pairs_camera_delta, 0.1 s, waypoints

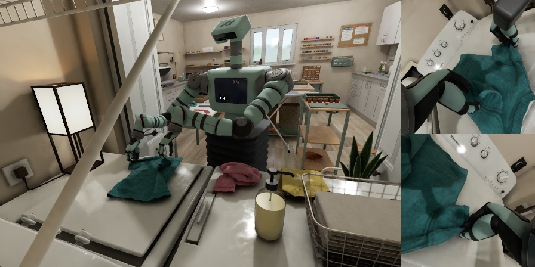R -321 137 953, 6 93 36, -53 34 -78, 0, tips 10 30 105, 18 38 104, 5 42 105. L -154 103 896, 4 94 33, 57 -29 77, 31, tips 13 -17 104, 17 -62 105, 3 -61 105. Base. Camera 470, -6 -93 -35

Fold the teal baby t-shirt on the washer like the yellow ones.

R: position x=+1 y=+2 z=+1 rotation rx=+0.1 ry=+0.0 rz=-0.1 thumb thumb_x=+5 thumb_y=+28 thumb_z=-12 index index_x=-2 index_y=-13 index_z=-7 middle middle_x=-1 middle_y=-8 middle_z=-4 | L: position x=+0 y=+0 z=+0 rotation rx=+0.1 ry=+0.2 rz=+0.0 grip=-1 thumb thumb_x=+0 thumb_y=+1 thumb_z=+0 index index_x=+0 index_y=+0 index_z=+0 middle middle_x=-1 middle_y=+0 middle_z=+1 | base forward=+0 left=+0 turn_left=+0.0
